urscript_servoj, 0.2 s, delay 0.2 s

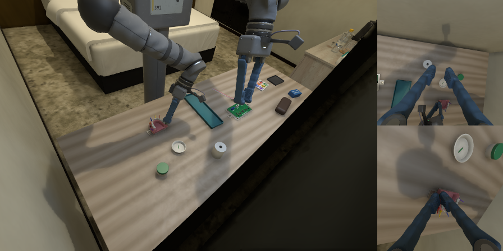R joints 93 27 -122 105 106 -104 80, 486 -218 47, 10 -46 -88, 56 -71 43, 1. L joints 100 -7 -90 44 -117 88 29, 712 -123 307, 35 -20 -91, -1 -98 21, 22. Camera 896 -529 609, -45 49 -75, 60 79 16
servoj([1.6214, 0.4630, -2.1248, 1.8402, 1.8538, -1.8169, 1.3905]) # right
rq_move(252) # right
servoj([1.7406, -0.1206, -1.5759, 0.7740, -2.0445, 1.5309, 0.4978]) # left
rq_move(210) # left

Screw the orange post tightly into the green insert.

servoj([1.6998, 0.4209, -2.2252, 1.8436, 1.8585, -1.6911, 2.3936]) # right
rq_move(255) # right
